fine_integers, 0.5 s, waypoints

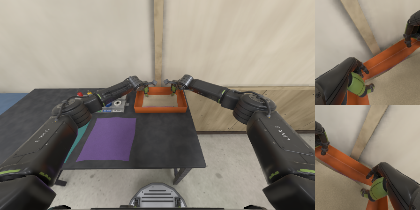R 708 -107 903, 15 15 -98, 99 1 15, 20, tips 15 23 125, 15 71 126, 6 44 74, -10 40 66, -21 39 59. L 703 73 898, 14 -16 -98, -99 1 -14, 19, tips 15 -22 124, 16 -71 125, 7 -43 74, -10 -40 66, -22 -39 60. Base. Head 0 46. Camera 106 0 1393, 69 0 -72, 0 -100 0
70794,-10714,90330,21799,22373,3307,1954,1500,2283,12471,1541,7085,12573,634,4388,7434,-1028,4014,6588,-2129,3919,5925,70323,7264,89818,21766,-22245,3342,1937,1521,-2250,12417,1552,-7053,12494,657,-4322,7436,-1006,-4004,6626,-2163,-3872,5977,0,0,0,-6,8011

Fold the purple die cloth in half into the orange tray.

70194,-10713,94330,21809,22369,3298,1939,1530,2304,12461,1532,7063,12568,632,4401,7468,-1035,4004,6576,-2092,3916,5929,69723,7264,93818,21816,-22316,3290,1931,1533,-2290,12434,1531,-7019,12502,655,-4330,7454,-997,-4035,6609,-2111,-3881,5915,4,-49,0,-8,8010
